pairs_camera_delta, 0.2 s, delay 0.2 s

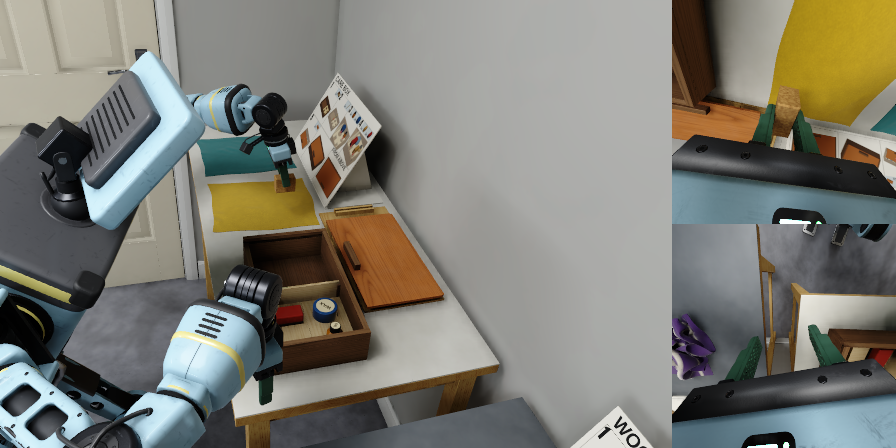R -138 270 945, -7 81 58, -52 -52 68, 66. L -140 -122 1499, 12 77 62, -29 -57 77, 25. Base. Camera 920, 7 -81 -58

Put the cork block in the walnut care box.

R: position x=+0 y=+0 z=+0 | L: position x=+12 y=+58 z=-81 rotation rx=+0.0 ry=+0.4 rz=+0.3 grip=-25
